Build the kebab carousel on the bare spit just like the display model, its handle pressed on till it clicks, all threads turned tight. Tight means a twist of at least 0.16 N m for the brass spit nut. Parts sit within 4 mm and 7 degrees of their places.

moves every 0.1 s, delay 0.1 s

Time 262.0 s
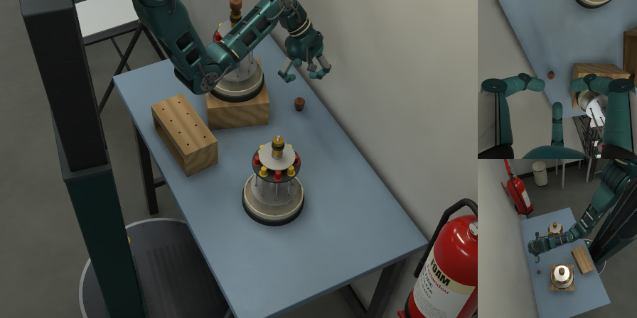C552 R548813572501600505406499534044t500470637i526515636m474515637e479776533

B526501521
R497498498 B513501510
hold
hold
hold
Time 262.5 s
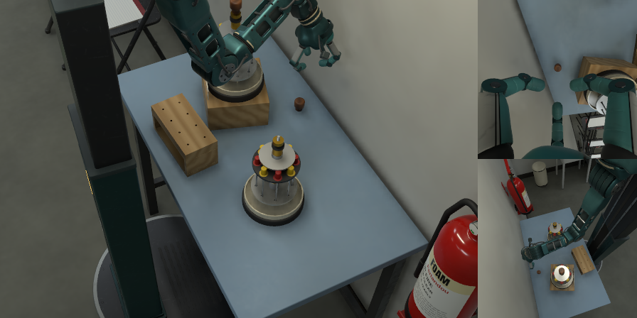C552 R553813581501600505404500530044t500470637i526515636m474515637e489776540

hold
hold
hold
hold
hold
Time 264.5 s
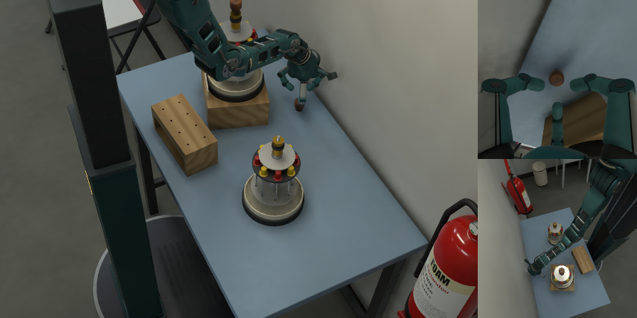C552 R550857594500600500413500451044t500470637i526515636m474515637e491774543

hold
R500510500
R501520500500499500500
R501524500
R501522500i498499500m503498500
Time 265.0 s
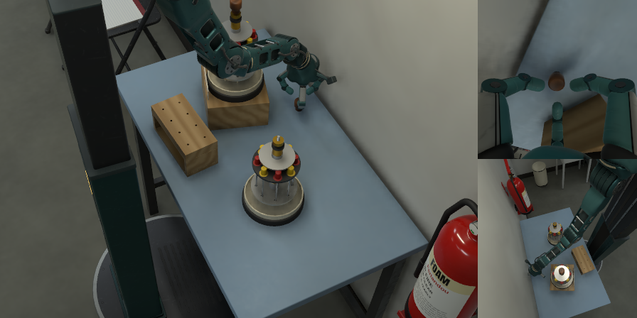C552 R550863594500600500413500451044t500470637i526515636m474515637e493773545

R500518500t500502500i496498500m505497500
R500513501
R499508500t500506500i496498500m505497500
Ri496498500m505497500
R500500500t500504500i496498500m505497500
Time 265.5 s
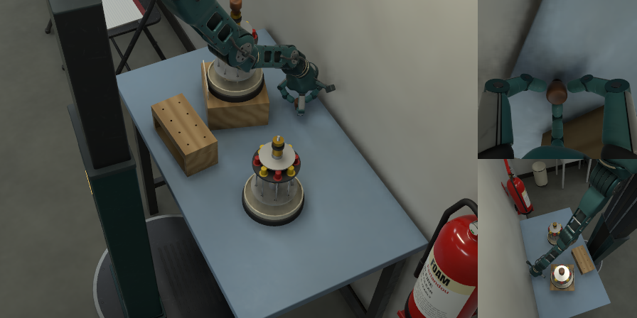C552 R550870594500600500413500451034t500474637i522513636m480512637e499769551

Rt500503500i496498500m505497500
Rt500501500i496498500m501500500
Rt500502498i495497497m505497496
Rt500509494i487493491m513492490
Rt500514491i482489485m520489484
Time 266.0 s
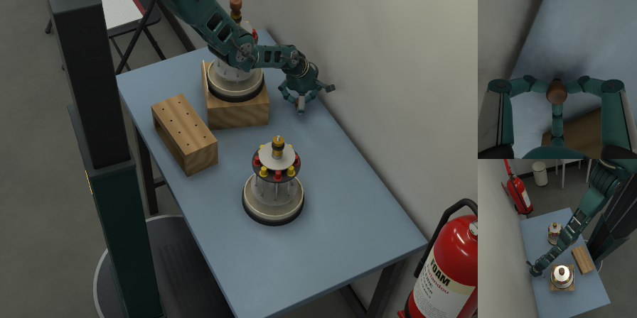C552 R550870594500600500413500451027t500476636i519511636m483510636e499769551

R500499500t500511493i485492489m515491488
R500491499m515491489
R500481497500501500500
R498473490500504500500
R497468482499509501500i484491489m516490488
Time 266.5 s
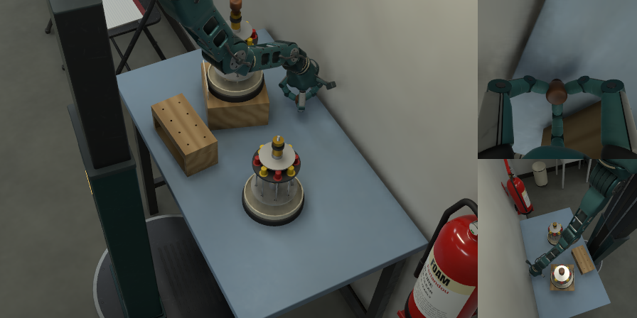C552 R550863593500600500412500453026t500477636i518511636m483510636e493773544

R495464470498515502500t500513492i482490486m518489485
R494461460498520502500t500514491i480489484m520488483
R492461454498522502500t500515490i480488483
R491461452498524502500
R491462452498525502500
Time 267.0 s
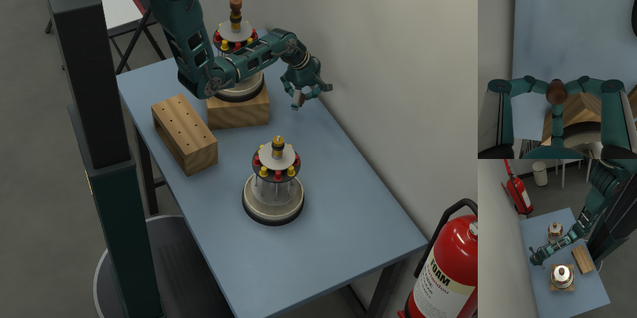C552 R547845575497600499402497481026t500477636i518511636m483510636e482778532

R490462453498525502500
R490461453499526501500
R489461453499526501500
R488461453498526500500
R488461453497527500500
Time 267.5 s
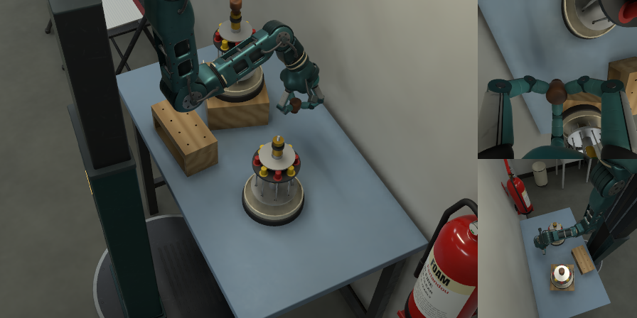C552 R541825551495600500403495526026t500477636i518511636m483510636e471780523

R488462452498527500500
R488463452498527499500
R486465451498527499500
R485467451498527499500
R486473455498524499500
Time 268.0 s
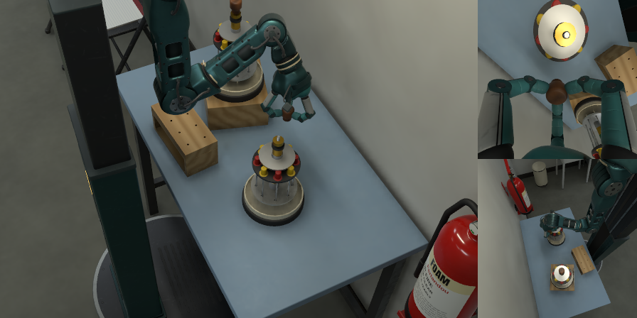C552 R534805526497600500426498567026t500477636i518511636m483510636e467780521

R488479460499520498500
R491489470499515499500
R493497479499511500500
R497501489499506500500
Rt500512493i483490487m517490487
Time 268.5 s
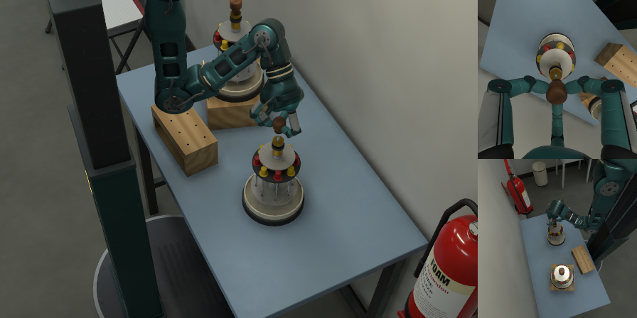C552 R528798510500600501448499585026t500477636i518511636m483510636e466780521

R500500499t500510494i485491489m515491489
Rm515491489
Rm515491489
R501504500
R501507500
R501508500
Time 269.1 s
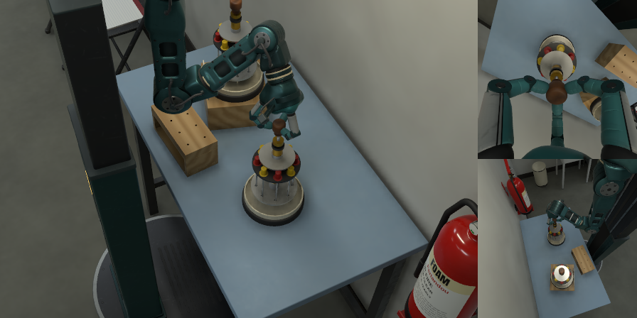C552 R528799509500600500449500586026t500477636i518511636m483510636e466780521

R500508500
R500507500
R500506500
hold
Rt500511494i484490488m516490488
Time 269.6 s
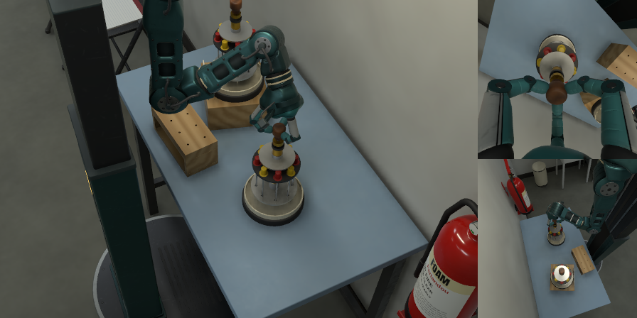C552 R528803510500600500449500586026t500477636i518511636m483510636e463780521

R500502499t500513493i482489486m518489486
Rt500514492i480488484m520488484
Rt500515491i479488483m521487483
R501502499m521487483
R502501500m521487483
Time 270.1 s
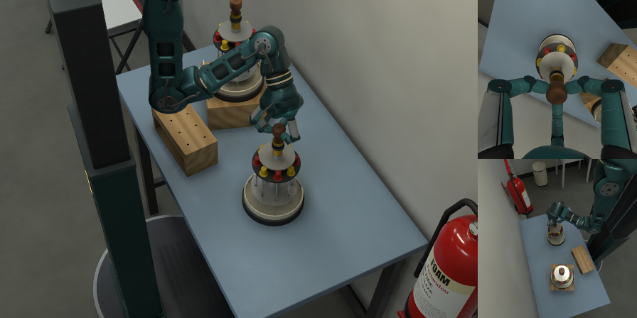C552 R528803510500600500449500586026t500477636i518511636m483510636e463780521

hold
R500499501
Rt500512493i483490487m517489487
R499500501t500510494i485491488m515490488
R498500500
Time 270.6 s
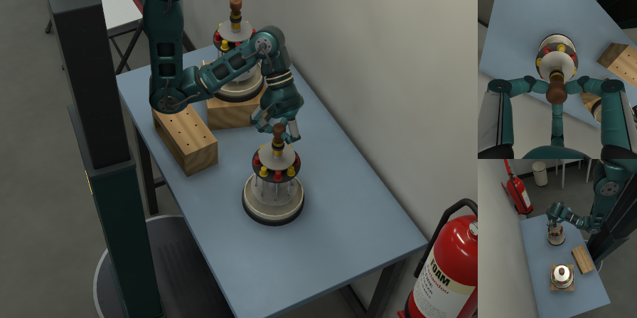C552 R528803510500600500449500586026t500477636i518511636m483510636e463780521

R497500499
hold
R498500498t500512493i483490486m517489486
R498500497t500513492i481489485m519488485
R499500497t500515490i479488482m521487482
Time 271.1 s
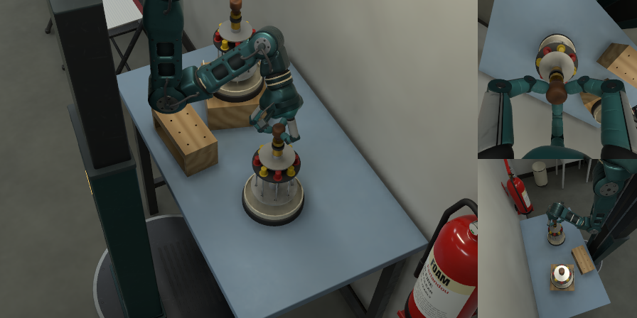C552 R528803510500600500449500586026t500477636i518511636m483510636e462780521

R500500497m521487482
Rm521487482
R501500497m521487482
R502500498
hold
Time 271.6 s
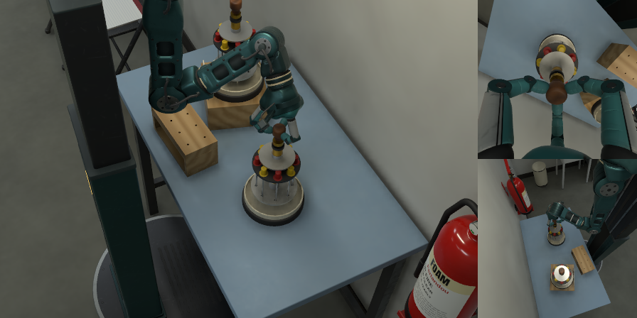C552 R528803510500600500449500586026t500477636i518511636m483510636e463780521

R501500499
hold
R499500499
hold
hold
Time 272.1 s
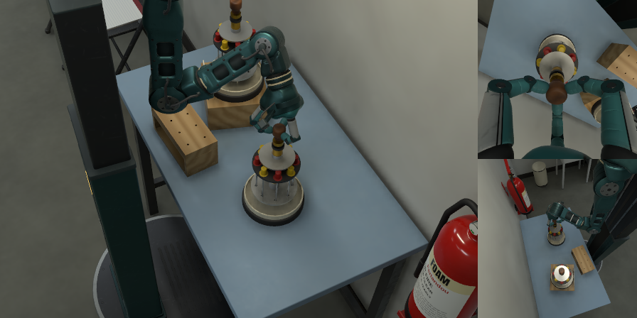C552 R528803510500600500449500586026t500477636i518511636m483510636e463780521

R500502499
R499504499
R499506500
R500508500
R500509499
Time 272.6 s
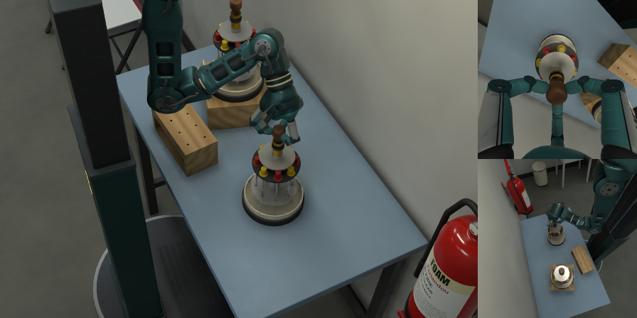C552 R528804510500600500449500586026t500477636i519511635m483510636e462779521

R500511499t500515491m520487483
R500511499t500515490i479488484
hold
R499506499
R499501499
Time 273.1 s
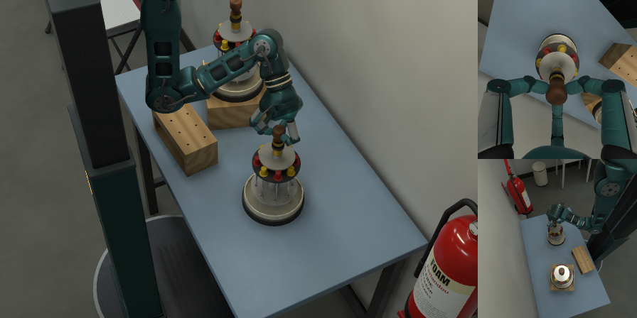C552 R528805510501600500449501586026t500477635i519511635m483510635e462779521

R499497499
R499494499
R499494499
Rm521488482
hold
hold
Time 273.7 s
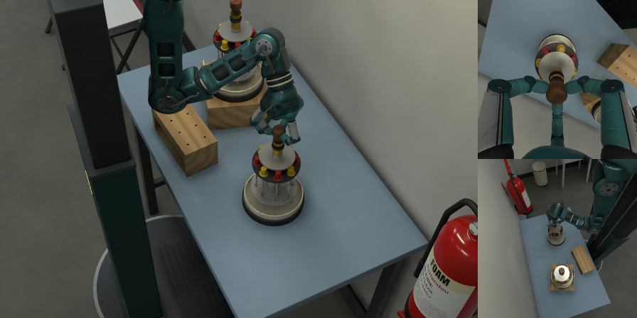C552 R528804510499600500449500586026t500477636i518511636m483510637e462780521

R499497499t500508495i488493492m512493491
R499498499t500500499i499500500m501500500
Rt500499500i501500500m499500500
R500499499t500498500i502501500m498501500
R500500499t500498500i502501500
Rt500497500i502501500m498501499
Rt500493500i506504500m492505499
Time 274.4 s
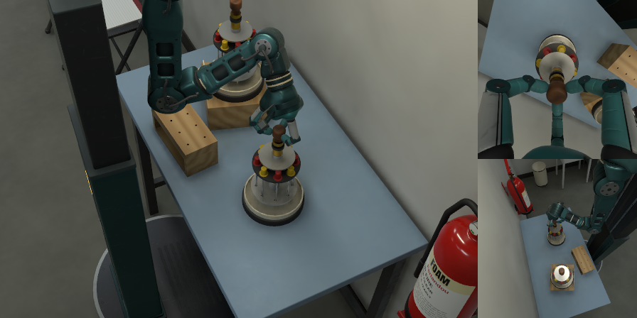C552 R528804509500600500449500586030t500475636i520512637m481511637e462779521

Rt500495501m491505499
Rm494503500
R500495500t500497502i506503503m494503503
R500487500t500494507i508504508m493504508
R505480503499500499500t500493507
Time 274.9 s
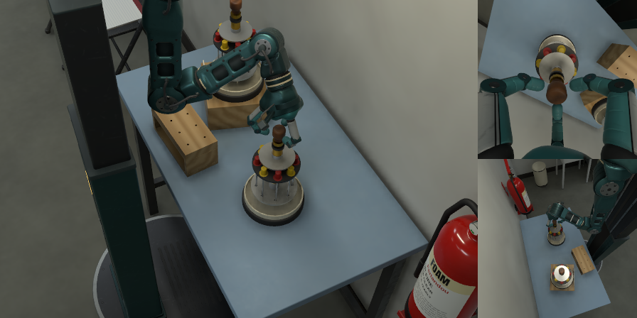C552 R528803509500600500449500586046t500468637i527515637m473516637e463780521

R512478510499500497500m497502505
R523485518499500496500t500497503
R534496524500500496500t500498502
R538506526501500497500t500501500
R535510525502500499500t500501499
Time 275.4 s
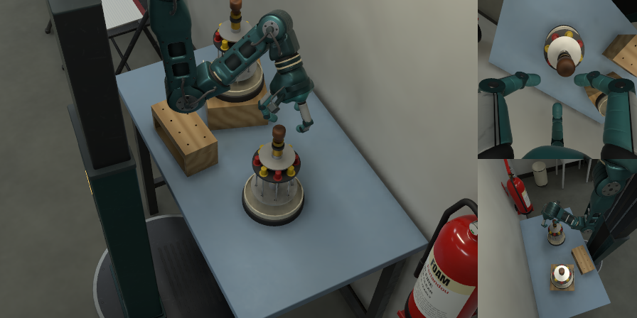C552 R537796516505600499449504586061t500461645i533519645m467519645e474780523

R527509521502500502500
R518507516500500505500
R510504511500500505500
R504501505
R501500501
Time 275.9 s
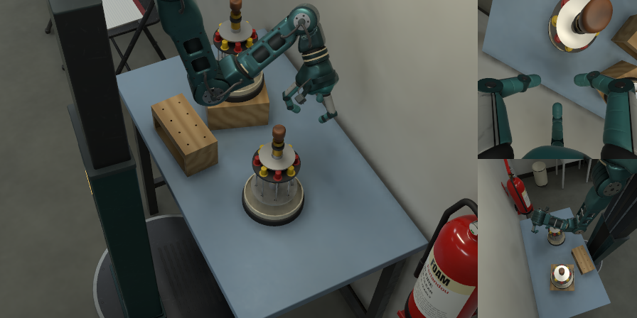C552 R550800526500600500449500586060t500462644i533519645m467519645e487778526

R500500499500500500500
hold
R500500500
hold
hold
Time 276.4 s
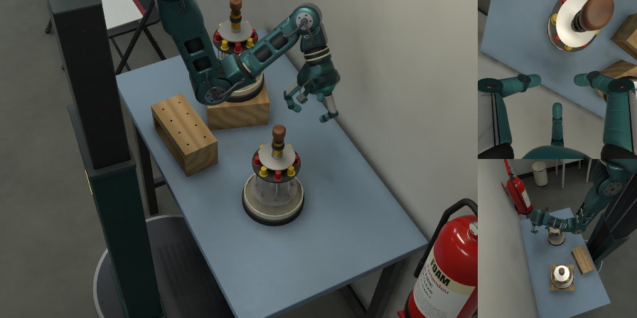C552 R550800526500600500449500586060t500462644i533519645m467519645e488778527

hold
hold
hold
hold
hold
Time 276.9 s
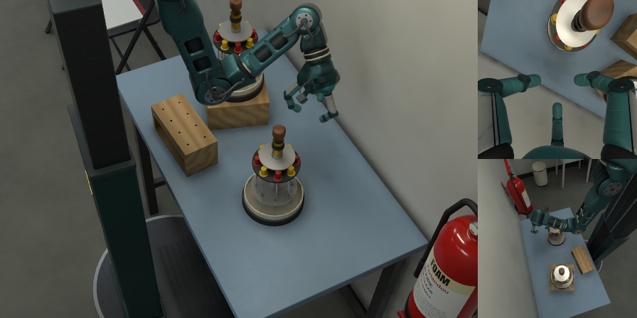C552 R550800526500600500449500586060t500462644i533519645m467519645e488778527

hold
hold
hold
hold
hold
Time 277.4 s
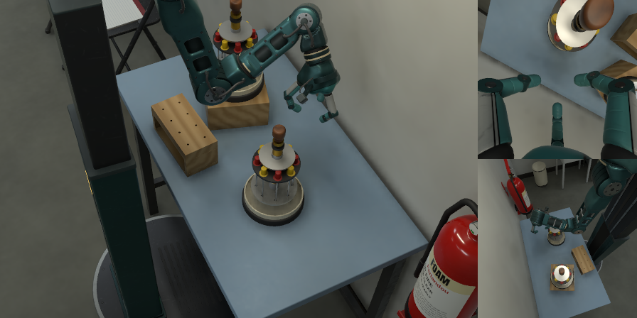C552 R550800526500600500449500586060t500462644i533519645m467519645e488778527

done
